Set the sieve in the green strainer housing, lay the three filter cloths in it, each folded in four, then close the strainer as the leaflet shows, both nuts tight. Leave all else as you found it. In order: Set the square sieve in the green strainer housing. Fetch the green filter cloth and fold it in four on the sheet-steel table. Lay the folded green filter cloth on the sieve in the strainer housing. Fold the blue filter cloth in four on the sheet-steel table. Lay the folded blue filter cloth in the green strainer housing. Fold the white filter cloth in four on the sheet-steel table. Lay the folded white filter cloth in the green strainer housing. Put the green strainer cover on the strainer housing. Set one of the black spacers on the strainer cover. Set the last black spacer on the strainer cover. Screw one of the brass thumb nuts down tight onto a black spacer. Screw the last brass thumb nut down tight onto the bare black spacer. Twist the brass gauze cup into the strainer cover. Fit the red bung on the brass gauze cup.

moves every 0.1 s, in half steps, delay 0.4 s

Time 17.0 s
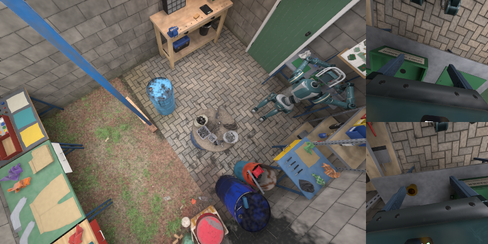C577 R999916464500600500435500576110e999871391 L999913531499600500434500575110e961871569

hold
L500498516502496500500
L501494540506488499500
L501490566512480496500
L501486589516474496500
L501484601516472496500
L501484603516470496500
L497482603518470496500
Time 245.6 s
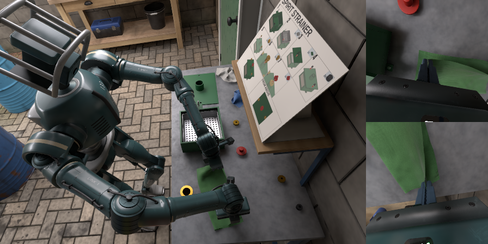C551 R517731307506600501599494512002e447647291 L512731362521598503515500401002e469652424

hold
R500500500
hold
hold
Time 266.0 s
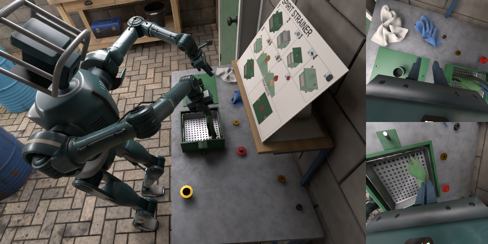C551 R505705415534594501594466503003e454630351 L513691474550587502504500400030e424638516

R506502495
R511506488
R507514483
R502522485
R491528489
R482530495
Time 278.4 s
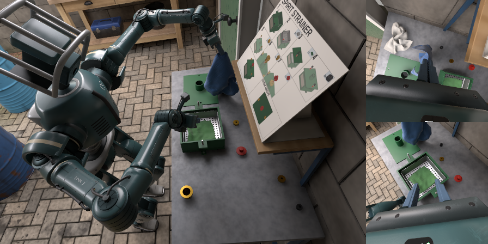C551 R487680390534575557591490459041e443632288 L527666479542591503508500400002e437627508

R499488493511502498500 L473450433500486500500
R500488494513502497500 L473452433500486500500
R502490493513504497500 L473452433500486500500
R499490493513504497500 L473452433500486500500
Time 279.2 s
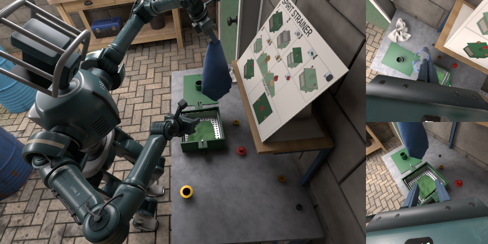C551 R487675387540560569588495453041e438637279 L517636457540591512528500404002e442611497

R500492494511502498500 L477460446500488500500
R499494496509502498500 L484470458498492501500
R500494497 L489480469498494501500e496476471
R500498500503500500500 L494490487e493482485
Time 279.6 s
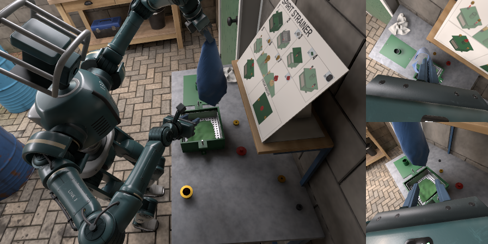C551 R487673385542554573587497451041e434640276 L512626444539591516537500407002e445602487

L497496497
hold
hold
hold
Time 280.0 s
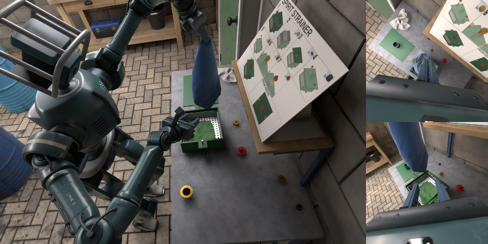C551 R487671384544548576587500450041e433642274 L508618432537591519545500411002e446596478

hold
hold
hold
hold
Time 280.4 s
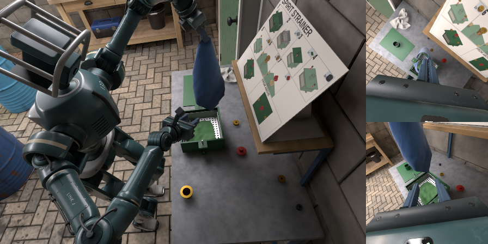C551 R487671384544547577587500450041e432642274 L507617432537591519545500411002e445595478

hold
hold
hold
hold
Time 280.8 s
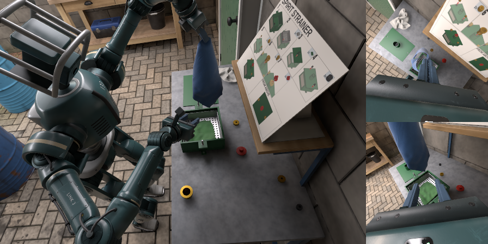C551 R487671384544547576587500450041e432642274 L507617432537591519545500411002e445595478

hold
hold
hold
hold
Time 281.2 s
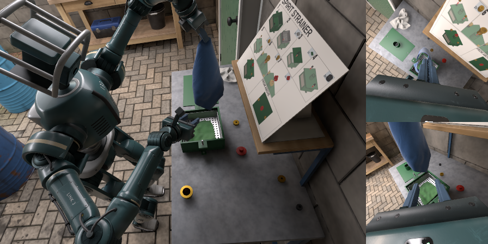C551 R487671384544547577587500450041e432642274 L507617432537591519545500411002e445595478

hold
hold
hold
hold
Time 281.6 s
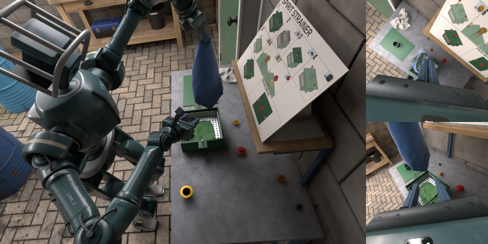C551 R487671384544547577587500450041e432642274 L507617432537591519545500411002e445595478

hold
hold
hold
hold
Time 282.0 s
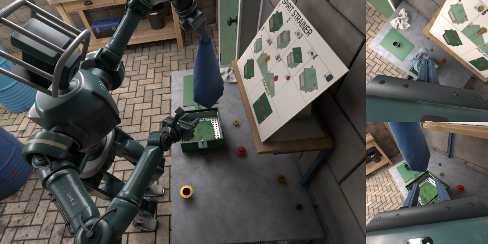C551 R487671384544547577587500450041e432642274 L507617432537591519545500411002e445595478

hold
hold
hold
hold
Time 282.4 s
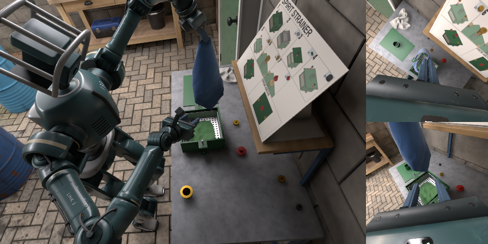C551 R487671384544547577587500450041e432642274 L507617432537591519545500411002e445595478

hold
hold
hold
hold
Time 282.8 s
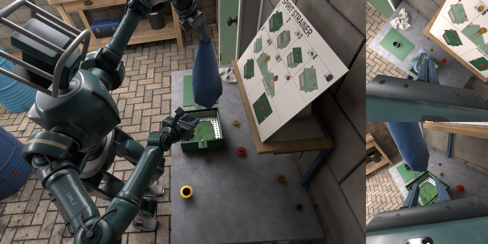C551 R487671384544547577587500450041e432642274 L507617432537591519545500411002e445595478

hold
hold
hold
hold
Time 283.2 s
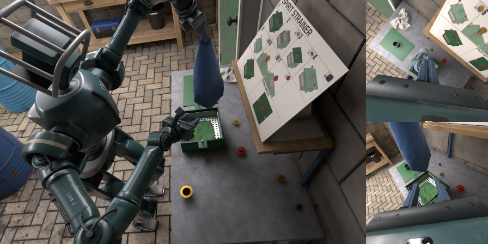C551 R487671384544547577587500450041e432642274 L507617432537591519545500411002e445595478

hold
hold
hold
hold
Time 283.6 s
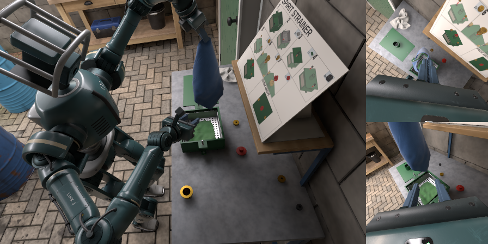C551 R487671384544547577587500450041e432642274 L507617432537591519545500411002e445595478

R502492499500500500494 L500500500497492500500
R506482498500498500500 L500502497496484501500
R509476495499496498500e500474503 L499502496491478502500
R510472496497494500500 L500502494489472502500e497490487
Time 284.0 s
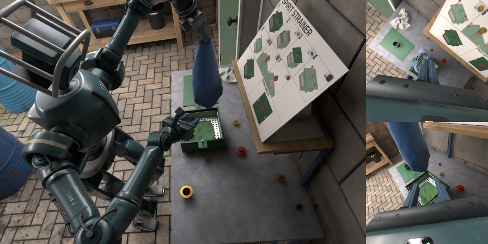C551 R487671384544547577587500450041e432642274 L507617432537591519545500411002e445595478

R510470496498494501500 L499504496489468502500e493482485
R509470495500494500500 L499502496489468502500
R509468495500494500500 L500502494487470503500
R510470496498494501500 L500504494487470503500
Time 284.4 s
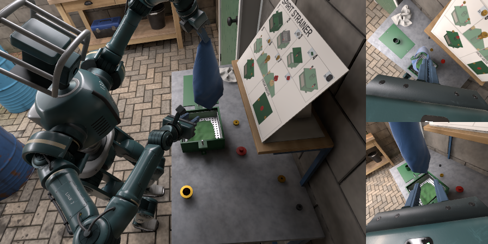C551 R488668383543547577587500451035e432639274 L507618431535592519555497416002e446595476

R510470496498494501500 L499504496489470502500e499496490
R510470494500494500500 L498502494489470502500
R510468494500494500500 L499502493487468503500
R510470496498494501500 L500504494487468503500
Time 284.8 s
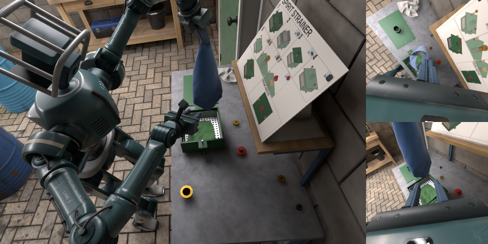C551 R491661382539548579590500455035e432636274 L507618430528594518573491432002e446593474

R511470498498496501500 L500504494489470502500
R510470499500496500500 L500502494489470502500
R511470501499494498500 L499500493489470502500
R513472502497492500500 L499502493489470502500
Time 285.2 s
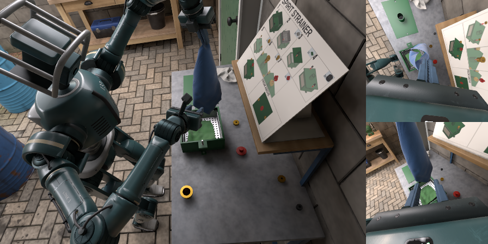C551 R493654381535549580592500460035e433636275 L507619429523596515587487453002e446592472

R512470505500492500500 L500502494489470502500e499496498
R512472511500494500500 L500502494487468503500
R513474512500494500500 L500502494486468502500
R515474514500492500500 L500504494489470502500
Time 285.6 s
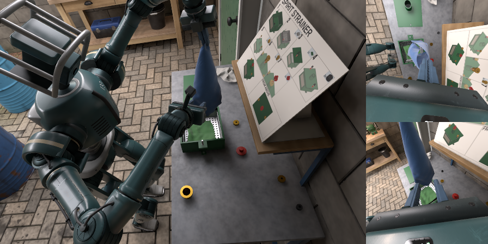C551 R495648381532549581593500464035e435635277 L507619427518598511596485476002e447593471

R513474515500492500500 L500502494489470502500
R513476518500492500500 L499502493489470502500
R514478519500492500500 L500502494487470503500e496498501
R514476519500494500500 L502502493487470503500
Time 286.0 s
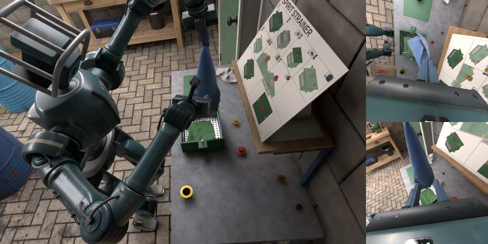C551 R498641383527550582595500469035e439633281 L507620426514599505599486501002e447593470

R514478519500494500500 L502500493489468502500
R514478519500492500500 L500502494489468502500
R514478519500492500500 L500502494489470502500
R513478521500492500500 L501502492489470502500
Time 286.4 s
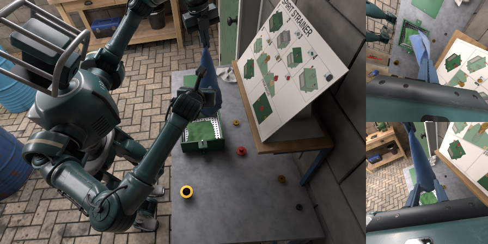C551 R501636387521550584597500475035e443632287 L507620425512599499596489526002e447593471

R512480516500494500500 L501502492489472502500
R510482515500496500500 L500502494489476502500
R509486513502496499500 L500500497491480502500
R505490509500496500500 L502500499496486501500
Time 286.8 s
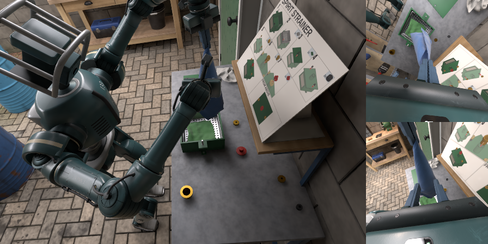C551 R504631391516550585598500481035e447630294 L507621423511599493587494549002e447593472

R503496503500498500500 L502500499497494500500
hold
hold
hold
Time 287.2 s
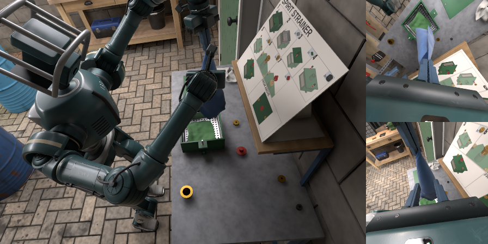C551 R507627395513550586599500485035e450629300 L508621422511599487576500565002e447594473

hold
hold
hold
hold
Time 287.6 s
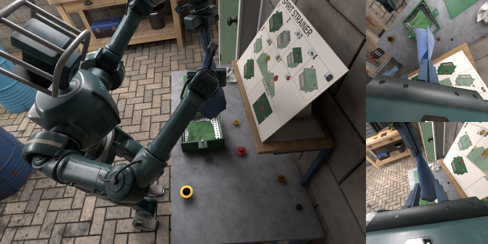C551 R507626395512550586599500486035e450628301 L508621422512598486574500567002e447594474

hold
hold
hold
hold
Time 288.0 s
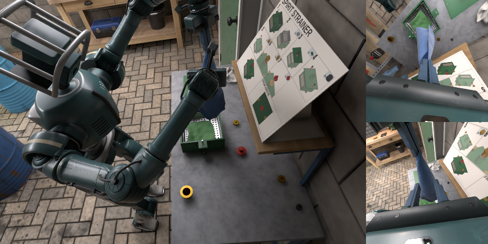C551 R507627395512550586599500486035e450628301 L508621422512598486575500567002e447594474

hold
hold
hold
hold
